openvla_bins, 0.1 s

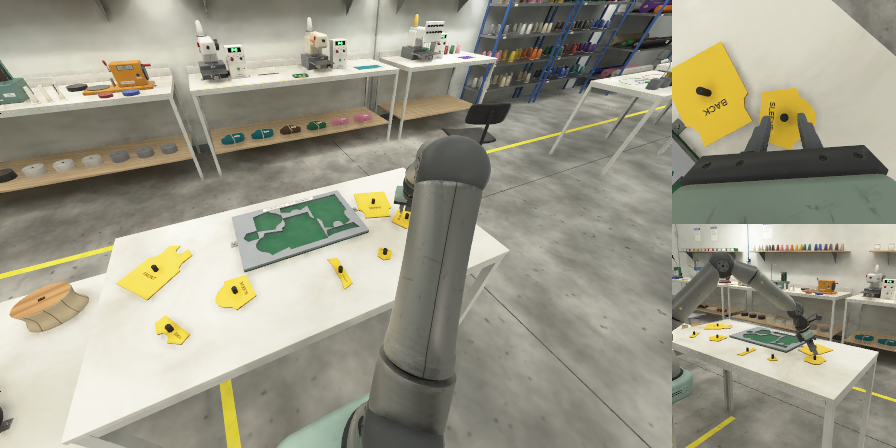R 261 -50 927, 13 38 91, 96 19 -21, 38. Base. Camera 631, 0 -75 -66

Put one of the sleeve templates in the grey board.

129 130 132 128 128 128 88 128 128 128
